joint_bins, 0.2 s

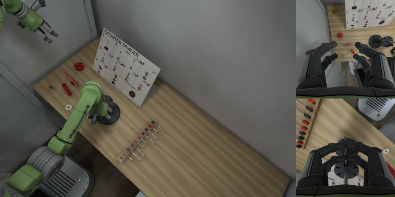R joints -4 -9 57 63 117 147 5, 493 -186 985, -3 -6 -100, -47 88 -4, 0, tips 18 -7 131, 18 7 131, -18 7 131, -18 -7 131. L joints 0 13 82 36 128 144 -159, 624 178 1236, 33 -8 -94, -26 -97 0, 44, tips 18 30 147, 18 -30 146, -18 -30 146, -18 30 146. Torso joints 832. Base. Camera 299 -499 1938, 40 17 -90, 54 -84 8

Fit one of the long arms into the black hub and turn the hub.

125 128 126 131 124 135 147 0 128 128 128 128 128 128 128 128 128 128 128 128 128 128 128 128 128 128 128 90 128 128 128 128 128 128 128 128 128 128 128 128 128 128 128 128
